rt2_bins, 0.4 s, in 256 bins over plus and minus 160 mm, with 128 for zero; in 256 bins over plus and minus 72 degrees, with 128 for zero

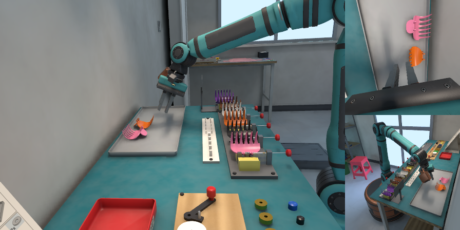R 551 -411 80, 41 -7 -91, 88 -23 41, 19. Camera 826 580 365, -29 -91 -29, -95 32 -5

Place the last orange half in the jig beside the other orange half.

0 139 121 121 129 128 120 210
